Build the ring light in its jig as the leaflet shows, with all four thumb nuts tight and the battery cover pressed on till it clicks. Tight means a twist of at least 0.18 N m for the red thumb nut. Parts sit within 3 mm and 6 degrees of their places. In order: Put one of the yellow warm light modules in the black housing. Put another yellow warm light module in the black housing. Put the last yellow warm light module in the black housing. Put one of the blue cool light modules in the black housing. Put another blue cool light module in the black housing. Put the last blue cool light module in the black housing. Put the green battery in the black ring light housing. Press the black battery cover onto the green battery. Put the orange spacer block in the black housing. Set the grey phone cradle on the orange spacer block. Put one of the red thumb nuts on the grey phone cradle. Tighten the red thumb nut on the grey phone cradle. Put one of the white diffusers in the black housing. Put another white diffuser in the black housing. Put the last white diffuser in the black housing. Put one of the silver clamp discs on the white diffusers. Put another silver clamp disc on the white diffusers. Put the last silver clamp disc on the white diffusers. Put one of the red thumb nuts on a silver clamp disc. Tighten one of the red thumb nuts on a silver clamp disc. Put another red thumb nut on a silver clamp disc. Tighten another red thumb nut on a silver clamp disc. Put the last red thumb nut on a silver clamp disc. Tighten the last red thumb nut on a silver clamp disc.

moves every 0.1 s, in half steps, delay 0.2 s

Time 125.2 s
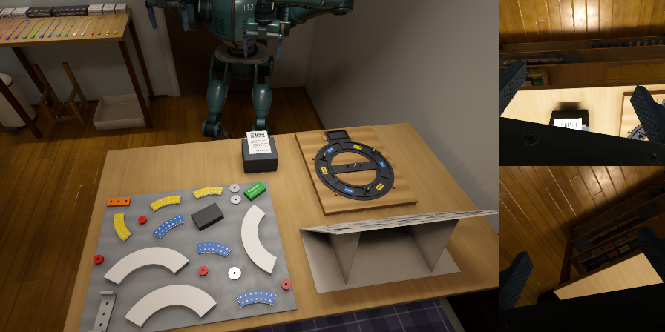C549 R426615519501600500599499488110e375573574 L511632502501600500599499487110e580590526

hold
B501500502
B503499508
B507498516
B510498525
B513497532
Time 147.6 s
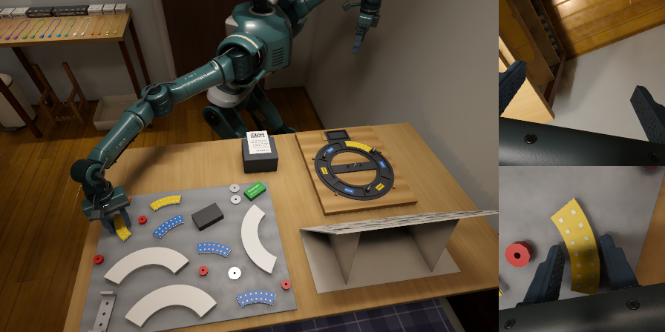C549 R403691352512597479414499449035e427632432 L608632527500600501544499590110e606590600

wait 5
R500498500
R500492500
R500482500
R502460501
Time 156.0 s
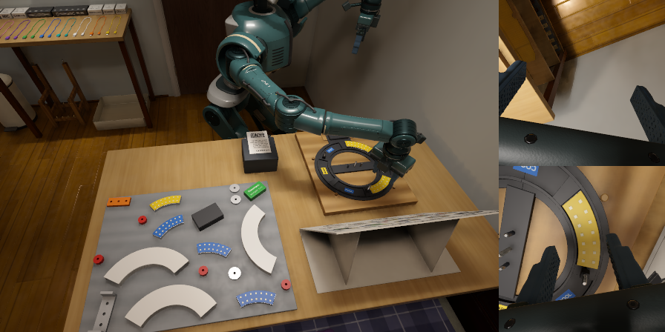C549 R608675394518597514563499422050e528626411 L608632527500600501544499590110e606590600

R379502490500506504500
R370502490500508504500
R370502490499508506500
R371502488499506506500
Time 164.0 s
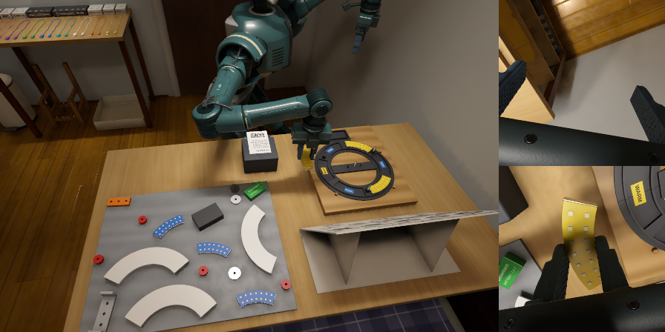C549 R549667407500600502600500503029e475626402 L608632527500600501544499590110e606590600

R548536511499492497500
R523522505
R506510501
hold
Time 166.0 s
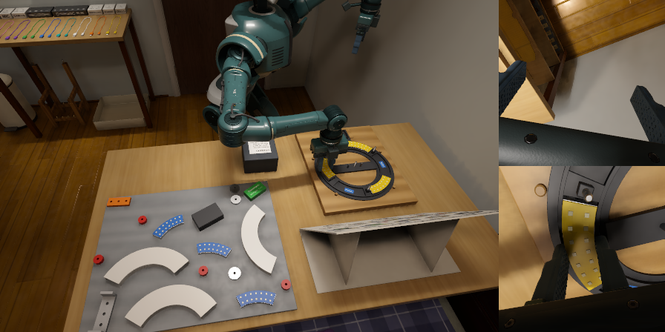C549 R567686411508600496599492515029e487632400 L608632527500600501544499590110e606590600

R501506498506498506500
R501506498507498504500
hold
hold
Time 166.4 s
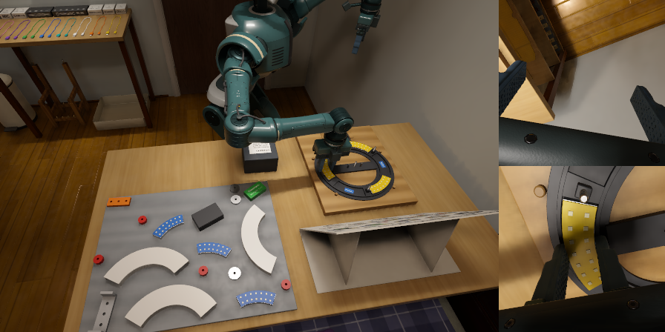C549 R567688411501600500599499515029e492633401 L608632527500600501544499590110e606590600

R500504500500500500521
hold
hold
hold
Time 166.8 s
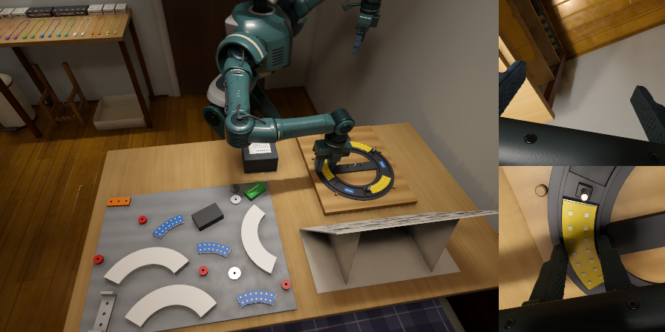C549 R567688411501600501599499515036e492633401 L607632527500600501544499590110e606590600

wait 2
R500498500
R500490500
R500478500
R500460500
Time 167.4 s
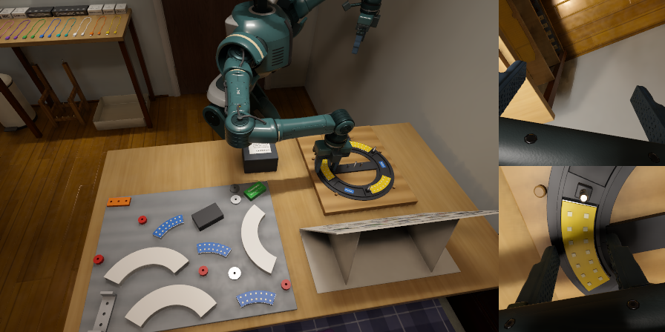C549 R567688411501600501599499515050e492633401 L608632527500600501544499590110e606590600

R498446499500502500500
R495452497500506500500
R487472494500514500500
R466488486500536500500
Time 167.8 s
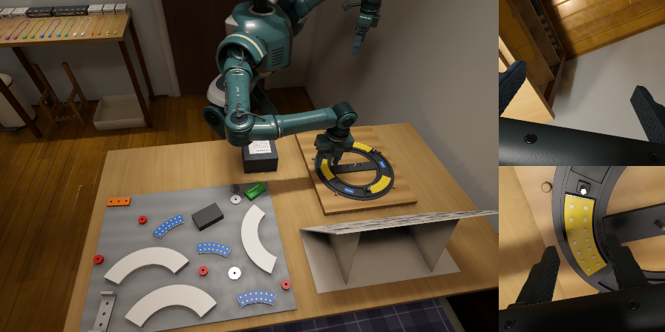C549 R567680411501600501599499515050e492631400 L608632527500600501544499590110e606590600

R444498477500558500500
R422500466500576500500
R407500461499590502500
R399500458500596500500
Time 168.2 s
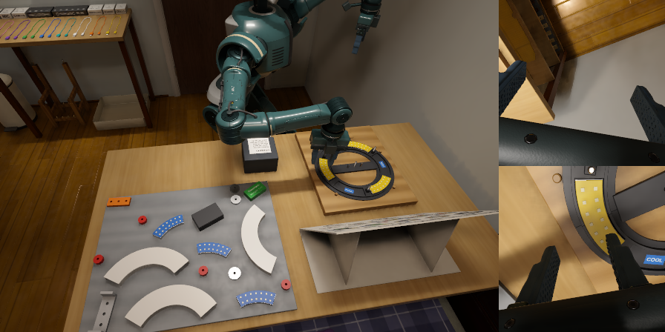C549 R560676408501600501599499488050e485629400 L608632527500600501544499590110e606590600

R395500456500598500500
R395500456500598500500
R397502457502596501500e412482539
R398500455502596501500e421486543
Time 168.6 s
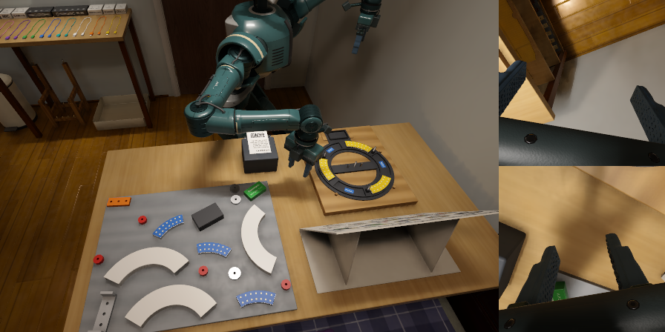C549 R538676398501600500566499425050e462626405 L608632527500600501544499590110e606590600

R398498455499598502500e429486546
R397500457499598502500e434484549
R397502457500598500500e442488548
R397500457500598500500e450490547
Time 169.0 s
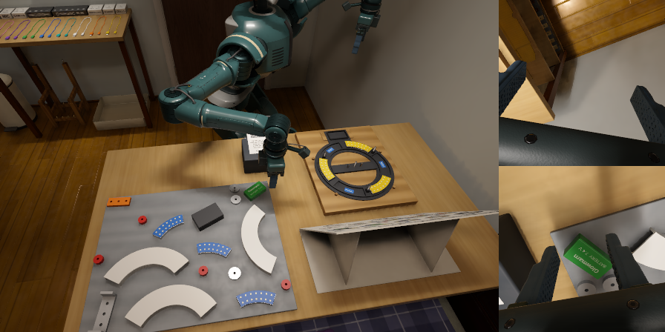C549 R515676388501600500498500400050e444622415 L608632527500600501544499590110e606590600

R395500456500598500500e455490545
R395500456500596500500
R396500454500598500500
R398500455501598503500
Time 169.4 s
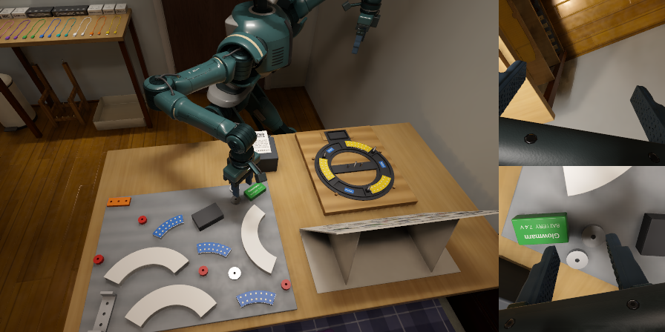C549 R492676378501600500430501429050e432619425 L608632527500600501544499590110e606590600

R398500455499596502500e485498521
R395500456499598502500e488504516
R397500457499596502500
R397500457499592502500
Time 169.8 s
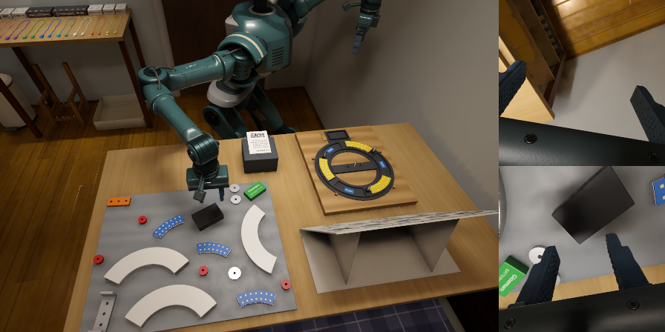C549 R469676368502600500400502497050e428617431 L608632527500600501544499590110e606590600

R405500460499580502500
R421500465499560502500
R441502473499538502500
R465506485500518500500e506508490
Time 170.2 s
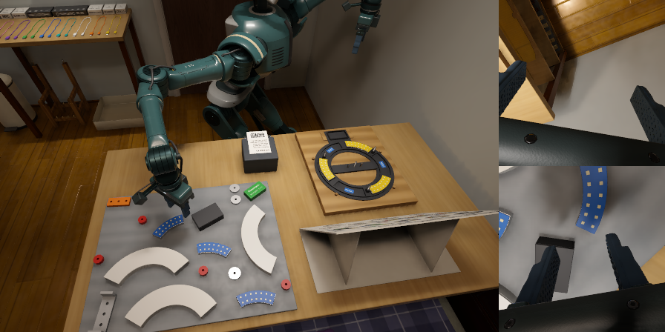C549 R446676358501600499421502562050e427616432 L608632527500600501544499590110e606590600

R484508492500506500500e503510495
R493506496
hold
hold
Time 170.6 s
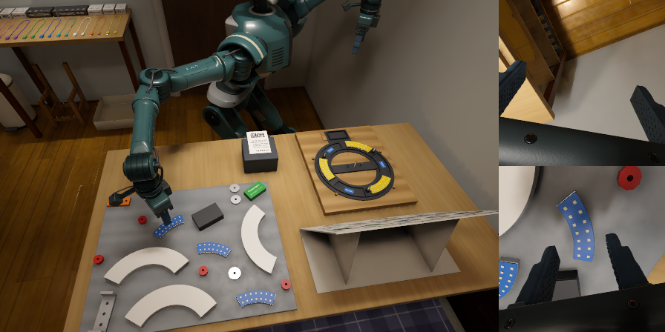C549 R437677354501600499435502576050e429618430 L608632527500600501544499590110e606590600

hold
R502506501499500502494
R503516502
R507530504
R511544505500498500500
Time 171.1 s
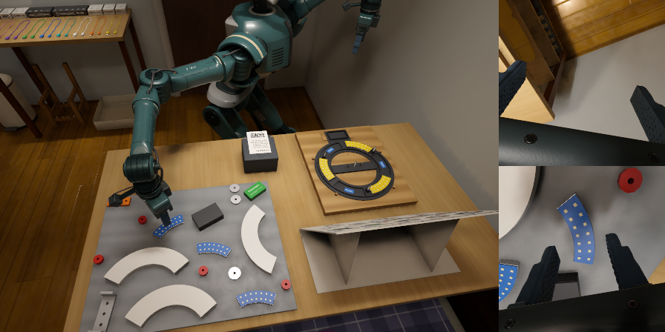C549 R437678354501600499434501575050e429618430 L608632527500600501544499590110e606590600

R508550503
R503548502
R500534500
R500520500
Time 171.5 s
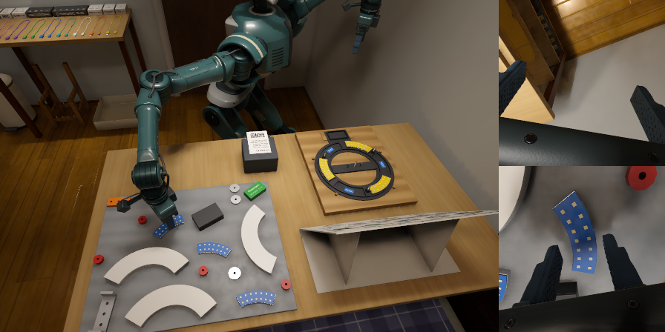C549 R439686355500600499434501575044e429619429 L608632527500600501544499590110e606590600

R500510500
hold
hold
hold
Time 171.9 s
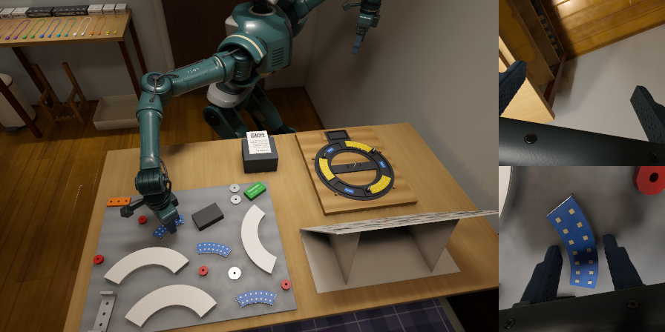C549 R439692355500600499434501575044e429620429 L608632527500600501544499590110e606590600

R500498500500500500460
R500498500500500500460
R500500500500500500460
R500500500500500500465
hold
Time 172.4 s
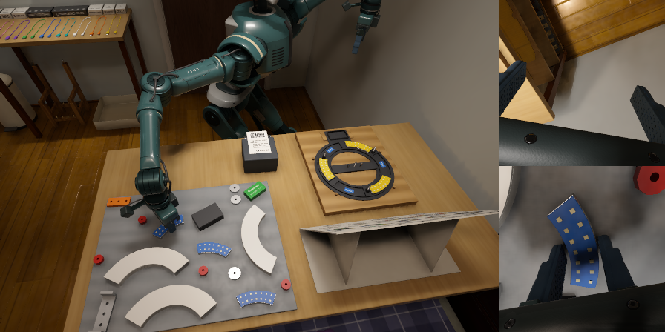C549 R439692355500600498434501575030e429620429 L608632527500600501544499590110e606590600

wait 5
R500496500
R500490500
R500470500e496500502
R502444501e494496506
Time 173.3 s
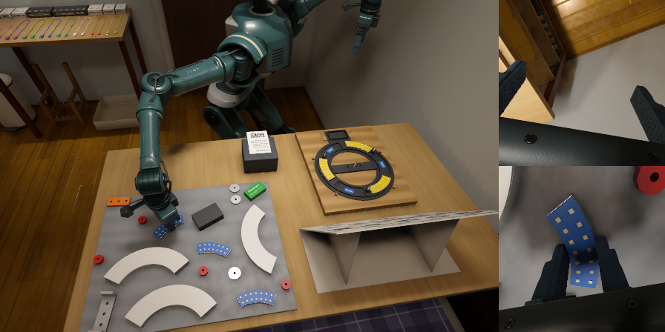C549 R439691355500600498434501575029e429620429 L608632527500600501544499590110e606590600

R516432505500494500500
R535434508500484500500
R563452513500474500500
R589476520502462501500
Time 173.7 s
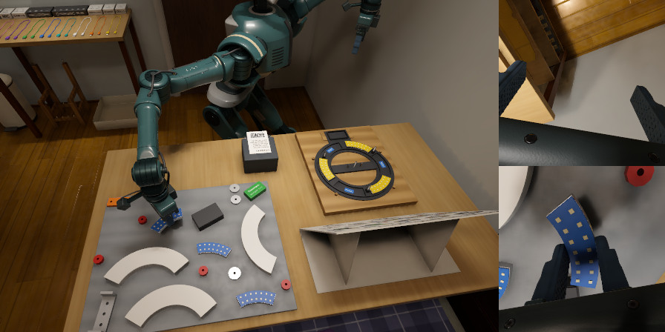C549 R441681355500600498432502574029e428618430 L608632527500600501544499590110e606590600

R607490524503454499500
R615498524501452498500e513508482
R618500526501450498500e516514477
R618500526501452498500
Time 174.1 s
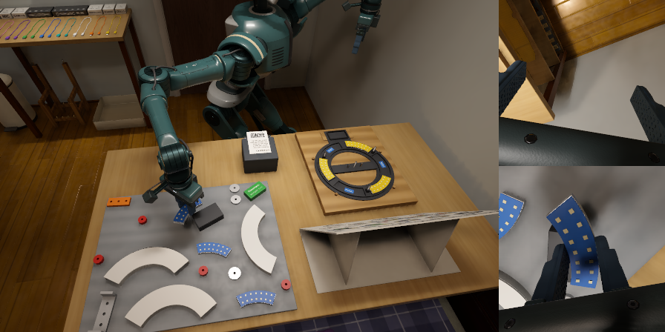C549 R459674360500600499415501553029e429616430 L608632527500600501544499590110e606590600

R621500526501450498500
R621500526500450500500
R618500526500450500500
R618500526501450498500e554518456
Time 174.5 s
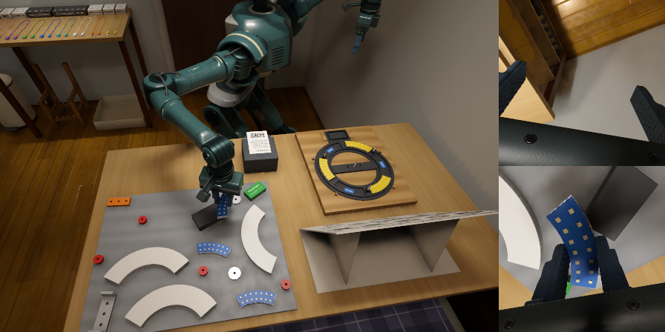C549 R485674366501600499401501517029e435618423 L608632527500600501544499590110e606590600

R616500525501450498500e562524454
R618500526500450500500
R618498526498452499500
R618500526500452500500
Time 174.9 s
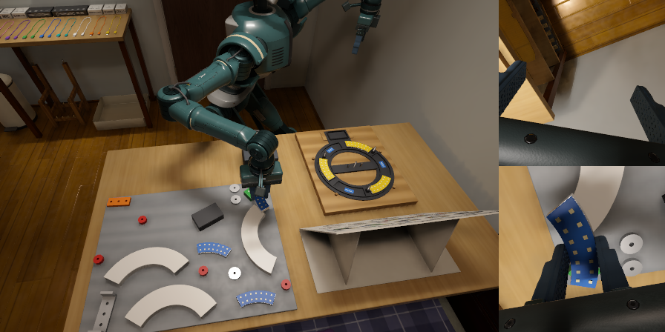C549 R511674372501600500402501478029e447622413 L608632527500600501544499590110e606590600

R616500525500450500500
R618500526501450498500
R618498526501452498500
R618498526498450499500e606512486
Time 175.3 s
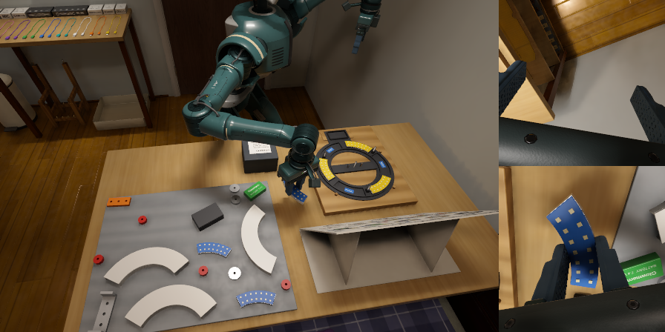C549 R538674378501600500418501443029e466627404 L608632527500600501544499590110e606590600

R619500525498452499500e610504493
R616500525500456500500
R606500523500464500500
R586504521498476499500
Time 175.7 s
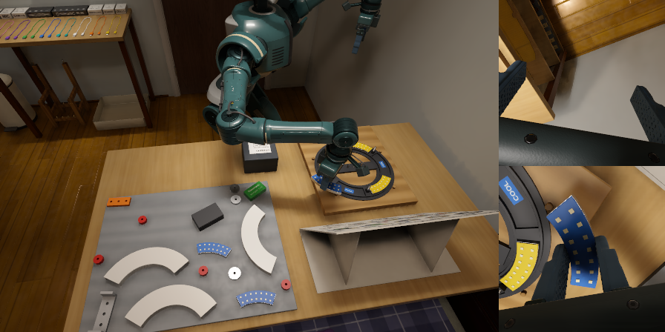C549 R564674384501600501444502417029e490630400 L608632527500600501544499590110e606590600

R560508514498486499500
R532512506499494497500
R513512501
hold
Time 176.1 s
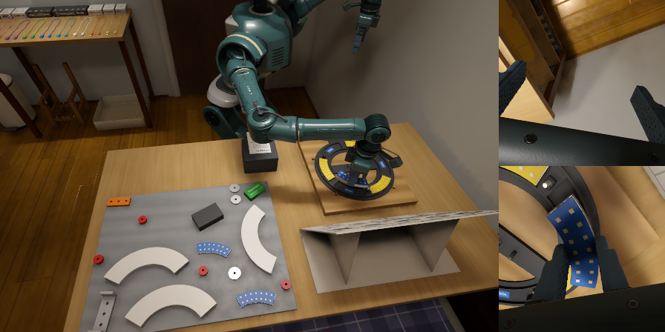C549 R583675389500600501463501407029e510631403 L608632527500600501544499590110e606590600

hold
hold
R498506499504500493500
R498516499508498486500
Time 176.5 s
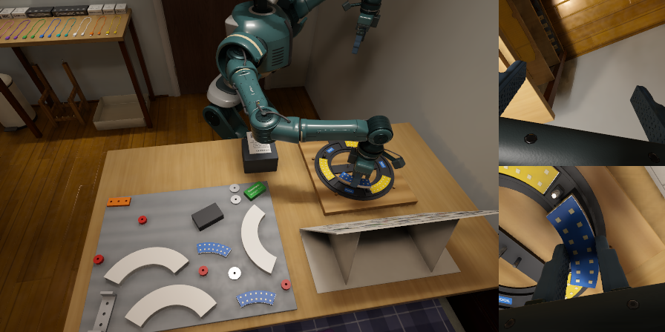C549 R585676390502600501464502407029e511631403 L608632527500600501544499590110e606590600

R497524501507498488500
R499528502505498492500
R502528501
R500524500
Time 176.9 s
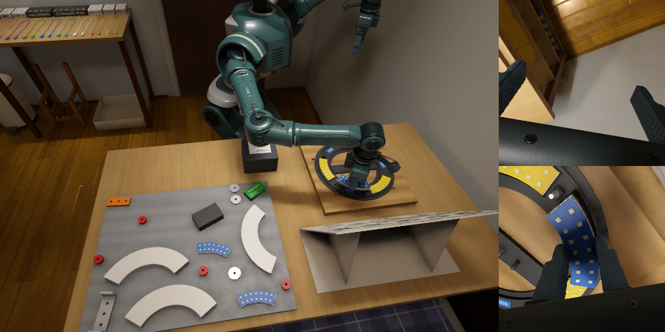C549 R584680389509599506465508407029e507633402 L608632527500600501544499590110e606590600

R500518500
R500514500
R498508499
R497504498500502500500
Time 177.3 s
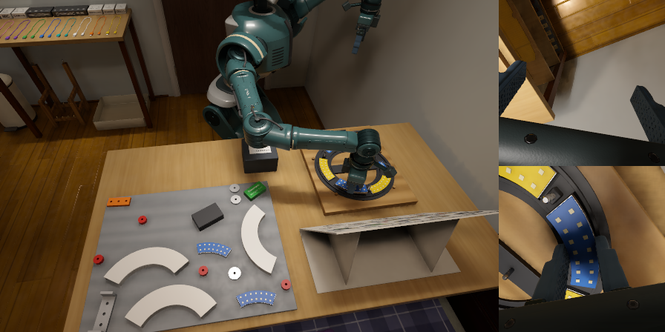C549 R585685389511599506465510407029e505635402 L608632527500600501544499590110e606590600

R496504500496504502500
R497504501490504505500
R499504502490502508500
R499506502495500511500
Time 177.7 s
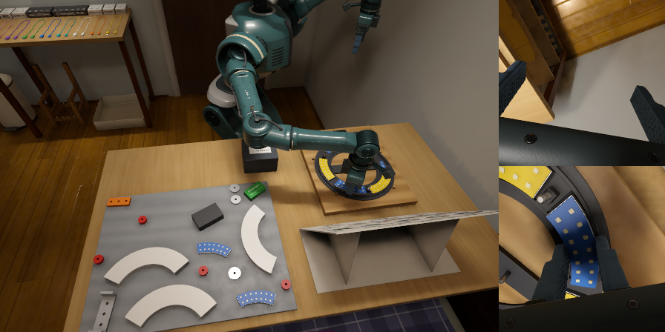C549 R584686390509599504463507407029e505636402 L608632527500600501544499590110e606590600

R502506501498498511500
R503506499500498507500
hold
hold
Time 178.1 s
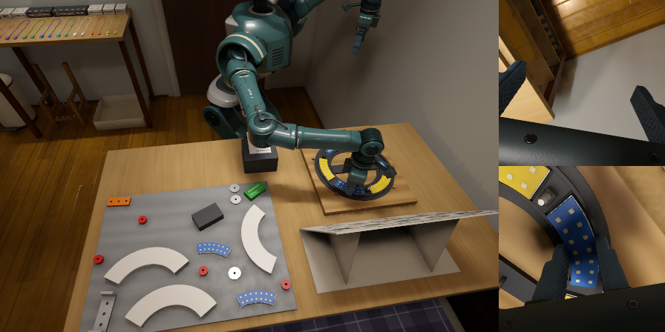C549 R584688390502600501463501407029e508635403 L608632527500600501544499590110e606590600

hold
hold
R500502500500500500521
hold
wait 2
